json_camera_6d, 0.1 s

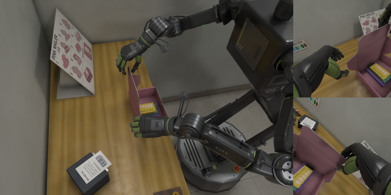R -77 -115 983, -19 67 72, -89 18 -41, 26, tips 15 27 124, 21 67 125, 4 68 125, -13 67 122, -28 70 109. L -7 100 871, -24 20 95, 97 11 22, 48, tips 15 -15 124, 21 -78 126, 4 -79 126, -12 -79 122, -28 -80 109. Base. Camera 1680, 4 -64 -77
{"right": {"position": [-0.077, -0.115, 0.983], "rotation": [0.406, 0.723, -0.559, -0.893, 0.185, -0.410], "gripper": 0.026, "thumb": [0.015, 0.027, 0.124], "index": [0.021, 0.067, 0.125], "middle": [0.004, 0.068, 0.125], "ring": [-0.013, 0.067, 0.122], "little": [-0.028, 0.070, 0.109]}, "left": {"position": [-0.007, 0.100, 0.871], "rotation": [0.066, -0.974, 0.218, 0.969, 0.115, 0.219], "gripper": 0.048, "thumb": [0.015, -0.015, 0.124], "index": [0.021, -0.078, 0.126], "middle": [0.004, -0.079, 0.126], "ring": [-0.012, -0.079, 0.122], "little": [-0.028, -0.080, 0.109]}, "base": [0.000, 0.000, 0.000]}

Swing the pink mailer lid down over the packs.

{"right": {"position": [-0.062, -0.077, 0.953], "rotation": [0.408, 0.722, -0.559, -0.892, 0.186, -0.411], "gripper": 0.022, "thumb": [0.015, 0.032, 0.123], "index": [0.021, 0.064, 0.125], "middle": [0.004, 0.066, 0.125], "ring": [-0.013, 0.065, 0.122], "little": [-0.028, 0.068, 0.109]}, "left": {"position": [-0.005, 0.118, 0.878], "rotation": [0.121, -0.991, 0.056, 0.963, 0.131, 0.235], "gripper": 0.048, "thumb": [0.015, -0.015, 0.124], "index": [0.021, -0.078, 0.126], "middle": [0.004, -0.079, 0.126], "ring": [-0.012, -0.079, 0.122], "little": [-0.028, -0.081, 0.109]}, "base": [0.000, 0.000, 0.000]}
